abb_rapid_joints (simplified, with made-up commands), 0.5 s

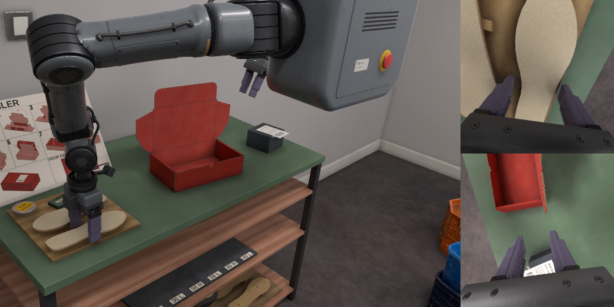R joints 90 58 -101 102 -63 13 -131, 488 -250 241, 3 38 -93, 100 -7 0, 40. L joints 78 72 -126 100 -43 -11 -150, 332 457 30, 0 0 -100, -99 -10 0, 72. Torso joints 461. Base. Camera -555 872 707, 63 -65 -42, -68 -73 9
T_ROB_R: MoveAbsJ [89.7,57.9,-100.6,101.6,-62.7,12.6,-130.8], v10, fine, tool0;
T_ROB_R: g_MoveTo 40.4;
T_ROB_L: MoveAbsJ [77.5,71.6,-125.6,99.6,-43.2,-11.0,-149.6], v10, fine, tool0;
T_ROB_L: g_MoveTo 71.6;
Set_torso [460.7];
Set_base [0.0,0.0,0.0];

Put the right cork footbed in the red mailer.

T_ROB_L: g_MoveTo 65.6;
Set_base [-0.1,0.0,0.0];
